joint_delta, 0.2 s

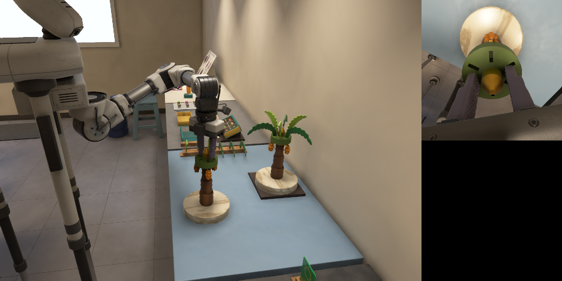R joints -18 111 78 110 66 93 -122, 567 -291 230, 0 -1 -100, 45 -89 1, 35. Torso joints 581. Base. Camera 204 -1087 674, 39 82 -41, 90 -43 0

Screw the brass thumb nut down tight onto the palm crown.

R499500500501500500501465 B500500500
